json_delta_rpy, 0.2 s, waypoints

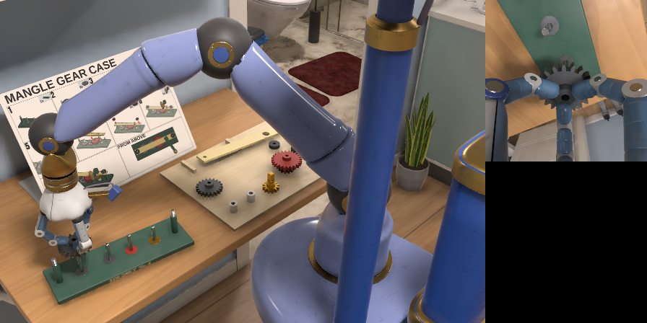R 428 387 90, 2 3 -100, -50 87 2, 17, tips 0 -17 131, 14 8 131, -15 6 131. Base. Camera -393 658 843, 62 -53 -58, -66 -75 -1

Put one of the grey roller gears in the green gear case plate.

{"arm": {"position": {"x": 0.0, "y": 0.1, "z": -10.8}, "rotation": {"roll": -0.2, "pitch": 0.2, "yaw": 1.2}, "grip": 0.01, "thumb": {"thumb_x": 0.0, "thumb_y": 5.8, "thumb_z": -3.5}, "index": {"index_x": -7.0, "index_y": -5.0, "index_z": -5.0}, "middle": {"middle_x": 7.0, "middle_y": -3.0, "middle_z": -4.0}}, "base": {"forward": 0.1, "left": 0.1, "turn_left": 0.0}}
